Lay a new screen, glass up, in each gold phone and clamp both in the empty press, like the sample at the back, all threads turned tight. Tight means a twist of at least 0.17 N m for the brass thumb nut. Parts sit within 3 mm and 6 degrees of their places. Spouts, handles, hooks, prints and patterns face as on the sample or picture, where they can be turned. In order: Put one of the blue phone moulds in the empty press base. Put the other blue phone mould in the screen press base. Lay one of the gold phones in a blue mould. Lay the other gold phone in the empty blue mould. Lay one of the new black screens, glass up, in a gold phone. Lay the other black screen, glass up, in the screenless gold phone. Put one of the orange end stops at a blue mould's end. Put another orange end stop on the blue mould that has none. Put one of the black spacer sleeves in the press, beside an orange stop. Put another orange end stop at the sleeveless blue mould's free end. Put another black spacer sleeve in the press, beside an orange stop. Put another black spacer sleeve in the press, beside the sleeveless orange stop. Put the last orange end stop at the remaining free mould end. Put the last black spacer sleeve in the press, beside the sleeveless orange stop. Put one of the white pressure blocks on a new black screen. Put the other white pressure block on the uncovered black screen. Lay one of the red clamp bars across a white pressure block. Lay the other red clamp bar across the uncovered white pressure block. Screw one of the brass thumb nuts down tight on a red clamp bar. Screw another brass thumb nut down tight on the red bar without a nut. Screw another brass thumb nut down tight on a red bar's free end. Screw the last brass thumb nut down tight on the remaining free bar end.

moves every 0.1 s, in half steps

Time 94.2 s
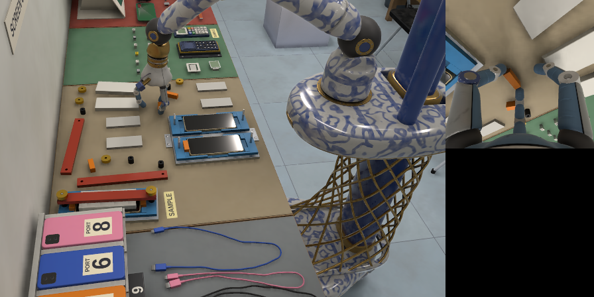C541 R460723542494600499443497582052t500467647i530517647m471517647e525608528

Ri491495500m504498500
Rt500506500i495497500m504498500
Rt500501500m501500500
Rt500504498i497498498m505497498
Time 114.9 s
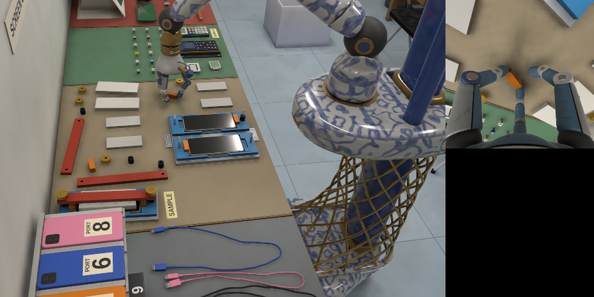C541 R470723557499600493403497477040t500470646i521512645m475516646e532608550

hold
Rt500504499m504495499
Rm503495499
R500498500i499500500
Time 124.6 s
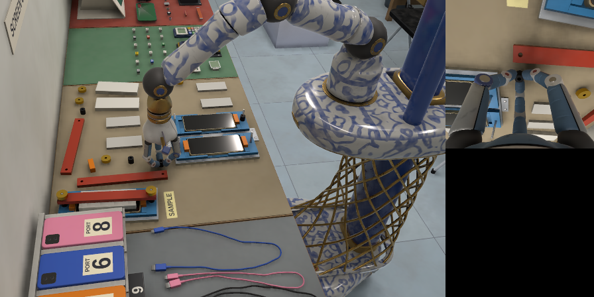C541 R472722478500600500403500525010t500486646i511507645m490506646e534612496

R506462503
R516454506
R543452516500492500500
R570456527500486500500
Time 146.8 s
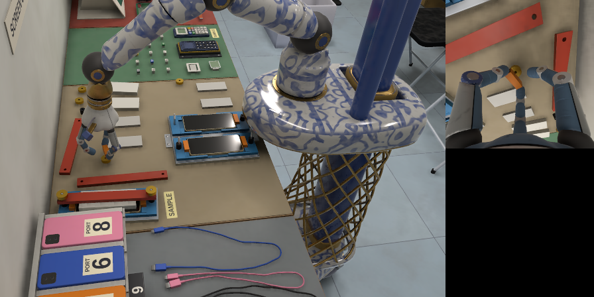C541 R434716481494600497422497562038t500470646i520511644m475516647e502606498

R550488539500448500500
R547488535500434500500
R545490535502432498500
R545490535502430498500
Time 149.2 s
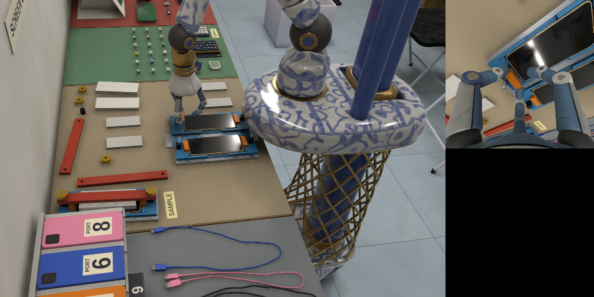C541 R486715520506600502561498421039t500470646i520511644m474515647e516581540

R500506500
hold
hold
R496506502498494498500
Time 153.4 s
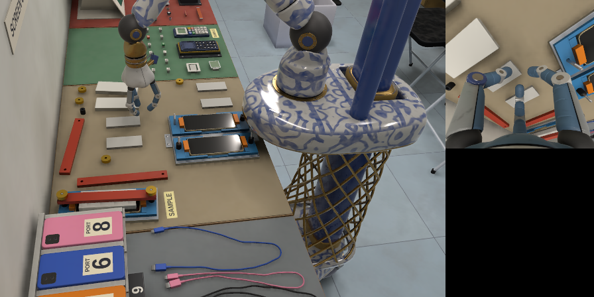C541 R449714526505600500557497418032t500477646i520512647m478512647e503595547

R392504515499508506500t500503500i497498500m503499500
R392504517499510506500t500505499i493496498m507496498
R392502517501508506500t500510496i487493494m513492494
R394504515501506506500t500500501i501501501m500500501
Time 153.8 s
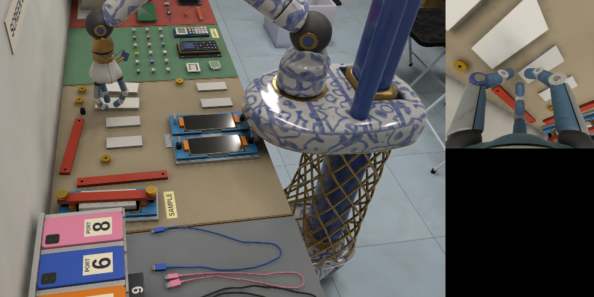C541 R425714529502600500551499414017t500482645i513508644m486508644e493610546

R398508514t500503499i496498499m504498499
R414512513t500495503i508504504m493504504
R447518509
R474518503
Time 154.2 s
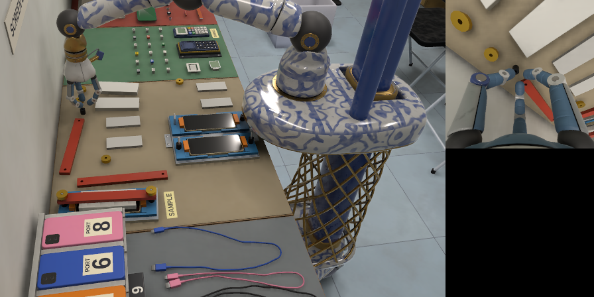C541 R408717531501600499550499414020t500481646i515508645m485509645e485630542

R488510501
hold
R500502498
hold
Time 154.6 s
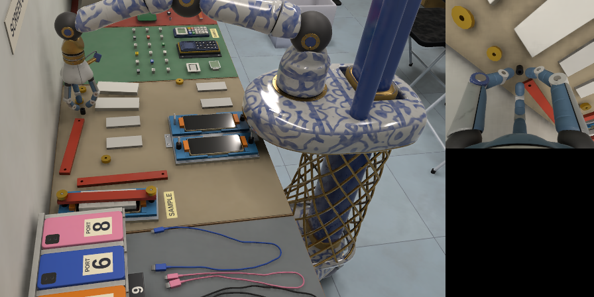C541 R406718531500600500550500414023t500480646i517510646m483510646e484633541

R500500500
hold
R500502500
R500508500
R500514500
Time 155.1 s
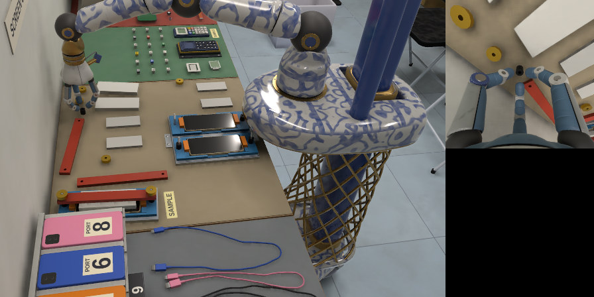C541 R406719531500600500550500414024t500480646i517510646m483510646e484634541

R500518500
R500518500
R500514500
R500510500
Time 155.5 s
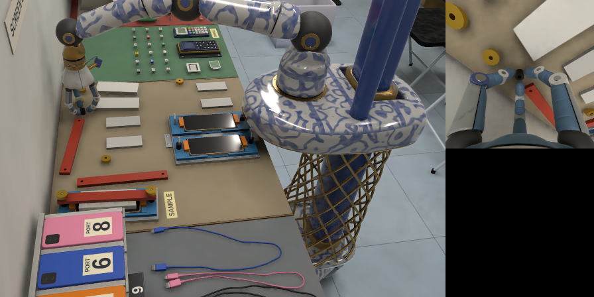C541 R406723531500600500550500414024t500480646i517510646m483510646e484636540

hold
hold
Rt500501500i499500500m501499500
Rt500504500i496498500m503498500
hold
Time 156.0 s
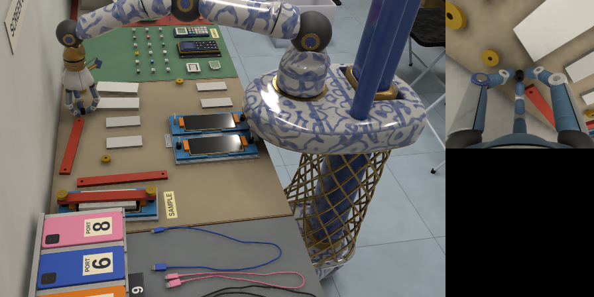C541 R406724531500600500550500414020t500482646i516509646m484509646e484637540

Rt500504500m504498500
Rt500504500i496498500m504498500
Rt500504500i496498500m504498500
Rt500501499i498499499m502499499
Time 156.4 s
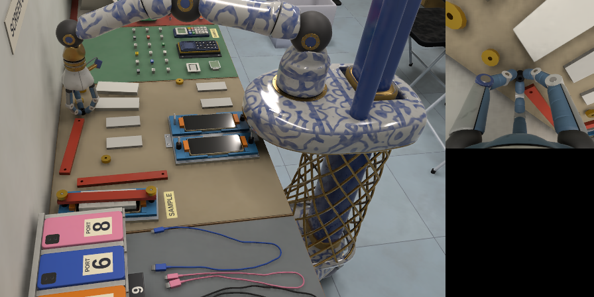C541 R406724531500600500550500414013t500486647i513507647m487507647e484637540

Rt500505497i493496496m507496496
Rt500509495i488493493m511493493
Ri488493493m512493493
hold
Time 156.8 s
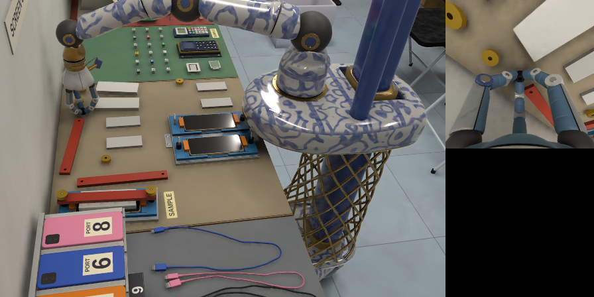C541 R406724531500600500550500414010t500487645i512507646m489506645e484637540

Rm511495494
hold
Ri488493493
hold
hold
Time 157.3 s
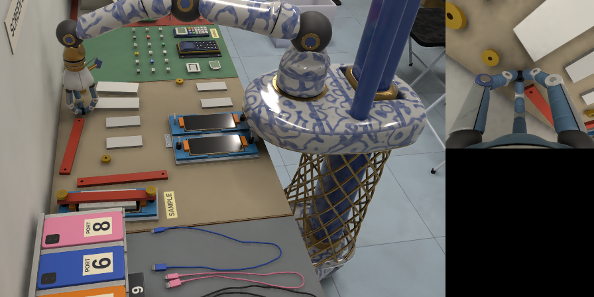C541 R406724531500600500550500414010t500487645i512507646m489506645e484637540

R502492500
R506482499
R521476496
R539474492
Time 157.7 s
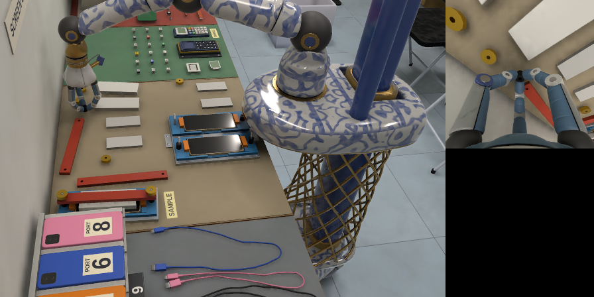C541 R409720531500600500550500414010t500487645i512507646m489506645e485631542

R563474488
R584474486
R594474481500514498500
R596476482498530498500
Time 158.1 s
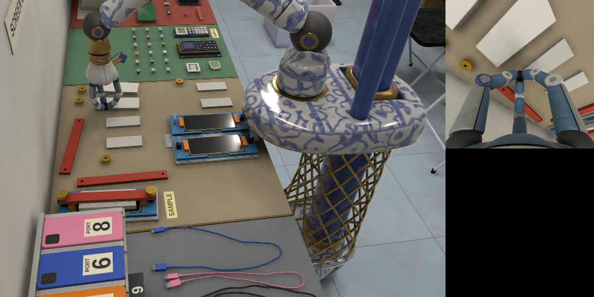C541 R428714528499600500544501410010t500487645i512507646m489506645e493609545

R599478480498540498500
R600476482500546498500
R599476480500546498500
R597478480498544498500
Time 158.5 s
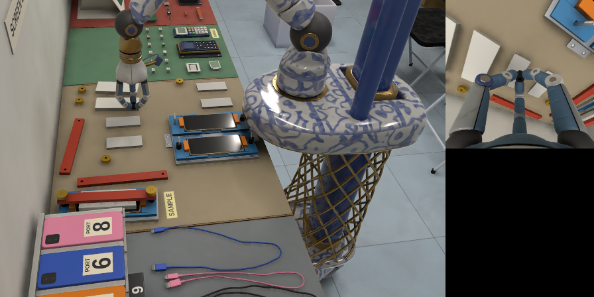C541 R449709524499600500512500401010t500487645i512507646m489506645e505591542

R598478482498546496500
R596478482500546496500
R592482481500544498500i488492493m511496494
R584488482498540498500
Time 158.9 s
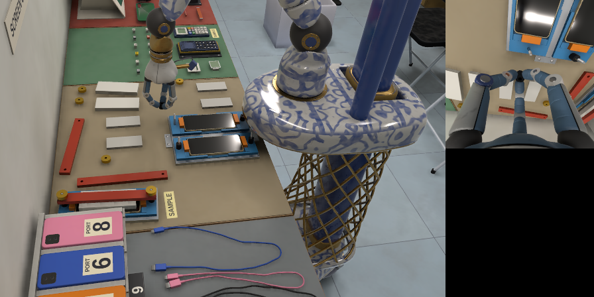C541 R470705521499600500478500402010t500487645i512507646m489506645e518579536

R562498488498530498500
R535508493500516498500
R514510497
R504506498500502498500
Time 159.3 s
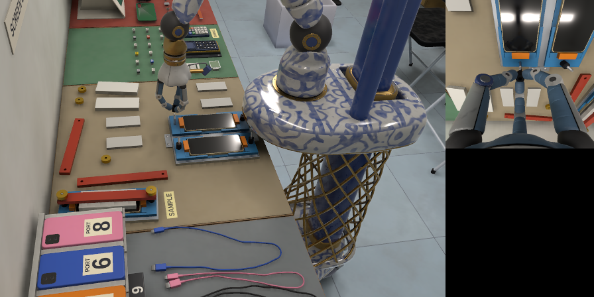C541 R478707519500600500467500405010t500487645i512506646m489506645e522576534

hold
hold
R500500500
R500504500
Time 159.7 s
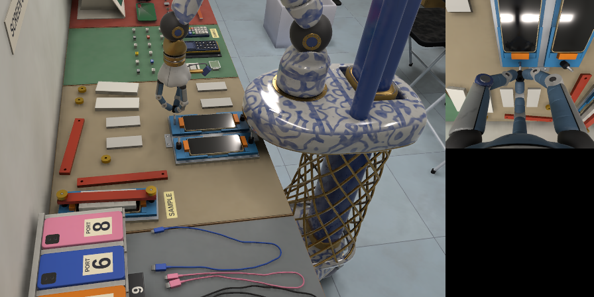C541 R478707519500600500467500406010t500487645i512506646m489506645e521577533

R500506500
R500508500
R500508498
R500508498
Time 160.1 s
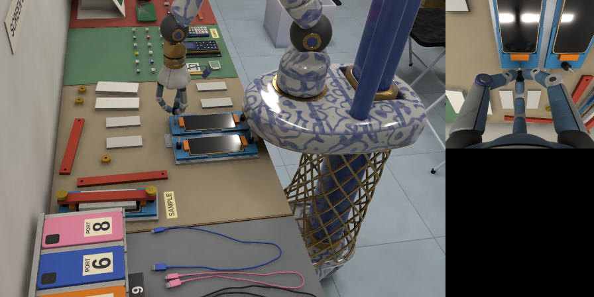C541 R478708519500600500467500406010t500487645i512506646m489506645e520577533

R500506500
R500504500
R500504500
R500504500
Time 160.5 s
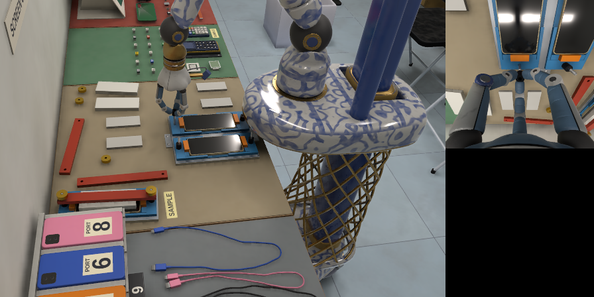C541 R478710519500600500467500406010t500487645i512506646m489506645e519578533

R500504500
hold
hold
R500502500i487492492m510496495
R500504500
